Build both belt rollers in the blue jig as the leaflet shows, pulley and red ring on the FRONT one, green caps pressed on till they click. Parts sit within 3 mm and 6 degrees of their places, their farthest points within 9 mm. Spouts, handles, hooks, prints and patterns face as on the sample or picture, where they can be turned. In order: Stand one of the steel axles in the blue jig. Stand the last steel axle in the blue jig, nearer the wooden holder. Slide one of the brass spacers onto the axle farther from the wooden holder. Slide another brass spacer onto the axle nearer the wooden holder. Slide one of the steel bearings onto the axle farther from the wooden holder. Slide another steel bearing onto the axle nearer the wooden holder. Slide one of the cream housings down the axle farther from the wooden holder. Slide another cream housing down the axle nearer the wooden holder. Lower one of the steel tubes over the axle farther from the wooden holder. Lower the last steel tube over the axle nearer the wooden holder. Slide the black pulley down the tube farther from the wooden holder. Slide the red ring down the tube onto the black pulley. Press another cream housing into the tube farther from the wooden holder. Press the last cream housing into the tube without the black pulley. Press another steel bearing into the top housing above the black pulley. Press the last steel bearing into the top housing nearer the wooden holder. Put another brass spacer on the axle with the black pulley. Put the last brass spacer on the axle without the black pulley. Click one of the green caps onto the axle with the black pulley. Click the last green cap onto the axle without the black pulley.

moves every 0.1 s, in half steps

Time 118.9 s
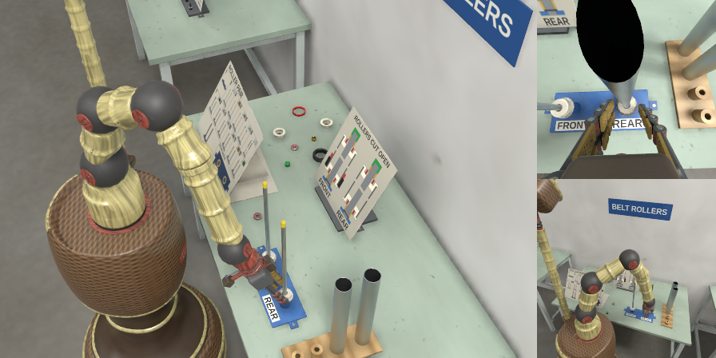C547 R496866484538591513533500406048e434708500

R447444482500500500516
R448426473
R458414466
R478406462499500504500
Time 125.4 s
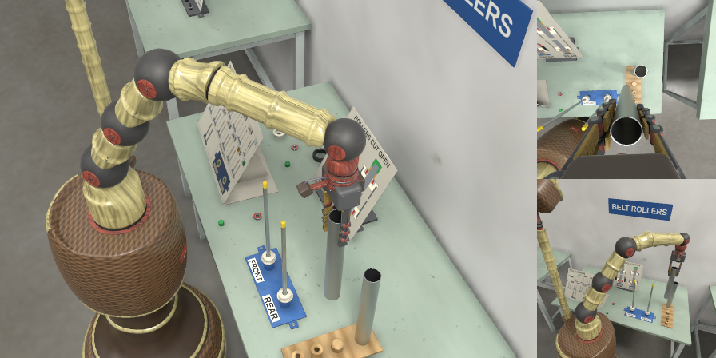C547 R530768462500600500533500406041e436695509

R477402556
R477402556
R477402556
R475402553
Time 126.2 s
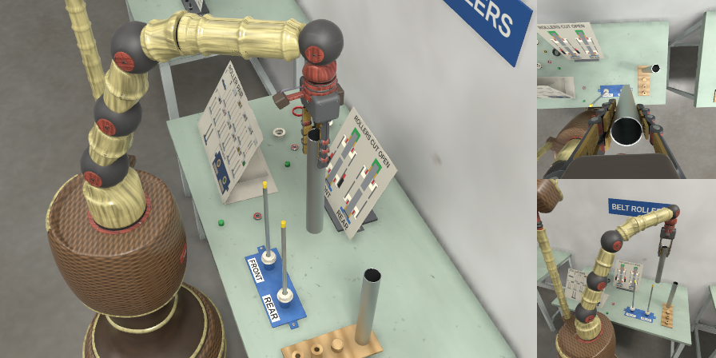C547 R518729485500600500533500406041e424686521

R441420555
R432432557
R423450560
R420464563
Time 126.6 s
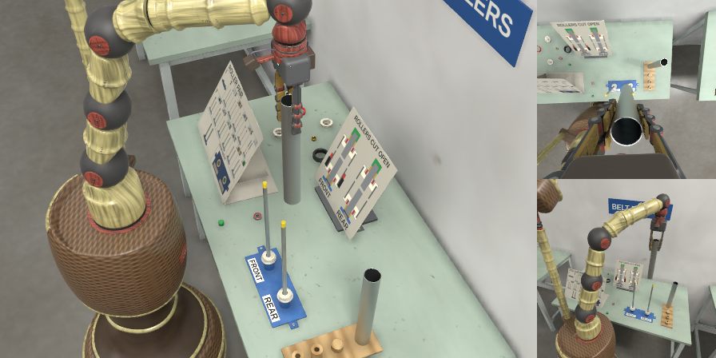C547 R504717498500600499533499406041e410680528

R426484565
R437500560
R461510546
R481510528
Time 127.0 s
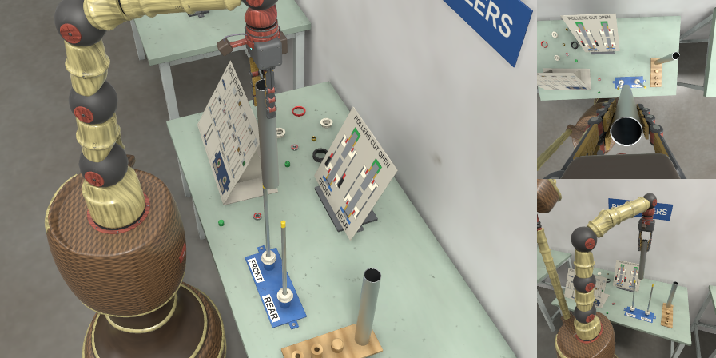C547 R493718510501600499533499406041e395677534

R495506511
hold
hold
R494492498
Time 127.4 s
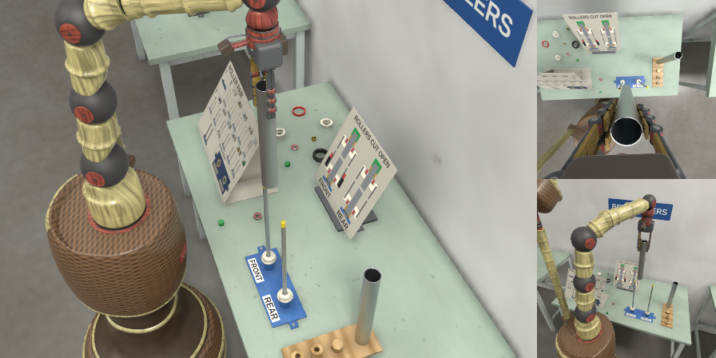C547 R493719510500600500533500406041e394677534

hold
hold
R497494497
R497496495
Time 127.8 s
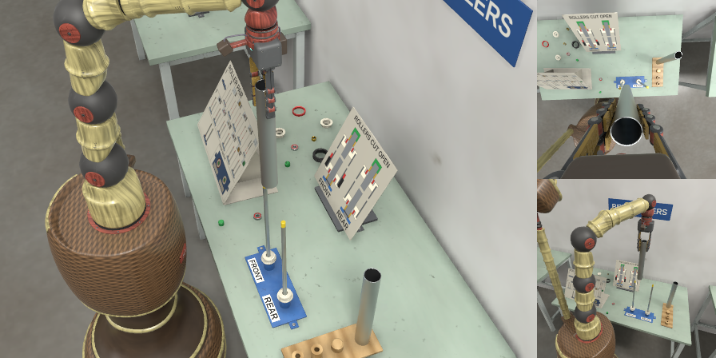C547 R493719510500600500533500406041e394677534

hold
hold
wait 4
R491498508
R486504519
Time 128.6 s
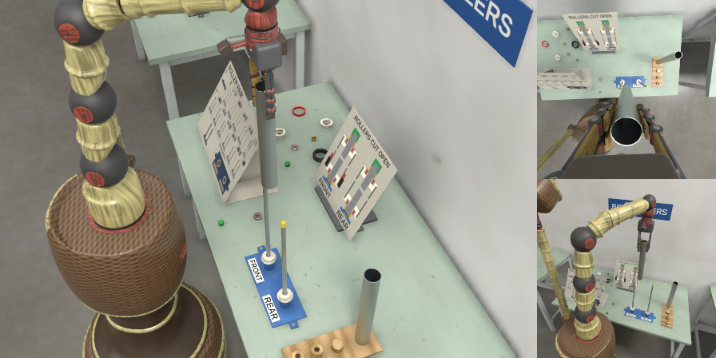C547 R492719511500600500533500406041e393677534

R479514533
R477526539
R483550528
R493572510
